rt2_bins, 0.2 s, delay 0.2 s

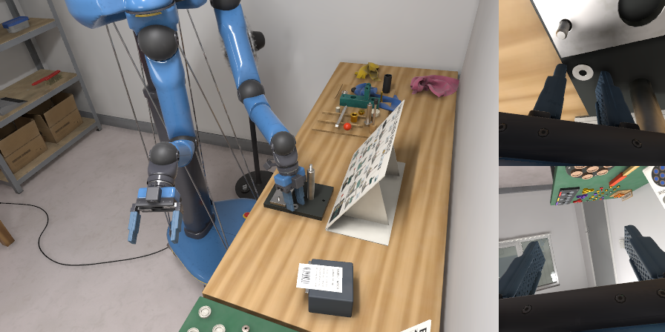R 279 -656 1039, 31 -85 -42, 94 34 0, 94. L 484 -221 814, 20 -14 -97, 47 88 -3, 36. Base. Camera 802 -1102 1717, -37 70 -61, 91 40 -10

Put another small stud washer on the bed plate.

0 128 128 128 128 128 128 0 127 129 127 134 138 134 156 128 128 128
